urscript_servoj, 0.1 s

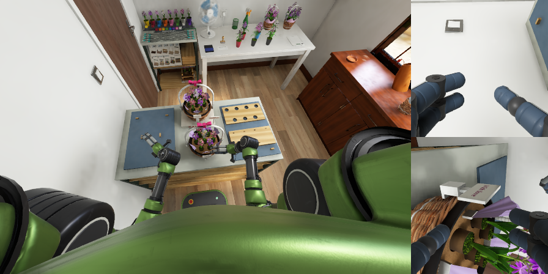R joints 11 -15 103 25 -84 -97, 396 -105 141, 15 89 -43, -6 44 90, 60, tips 0 -39 145, 12 38 146, -12 38 147. L joints -20 -19 111 -45 -75 63, 483 286 252, 75 67 -4, -11 6 -99, 30, tips 0 24 146, 12 -23 147, -12 -23 147. Torso joints 818. Base. Camera 94 -8 963, 45 -6 -89, -13 -99 0
servoj([0.1862, -0.2568, 1.7997, 0.4369, -1.4702, -1.6982]) # right
rq_move(133) # right
set_thumb([0.000, -0.039, 0.145]) # right
set_index([0.012, 0.038, 0.146]) # right
set_middle([-0.012, 0.038, 0.147]) # right
servoj([-0.3451, -0.3283, 1.9455, -0.7902, -1.3110, 1.1077]) # left
rq_move(195) # left
set_thumb([0.000, 0.024, 0.146]) # left
set_index([0.012, -0.023, 0.147]) # left
set_middle([-0.012, -0.023, 0.147]) # left
set_torso([0.818])
set_base([0.000, 0.000, 0.0000])

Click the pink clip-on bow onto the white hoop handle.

servoj([0.1821, -0.2521, 1.7973, 0.4365, -1.4705, -1.6935]) # right
set_middle([-0.012, 0.037, 0.147]) # right
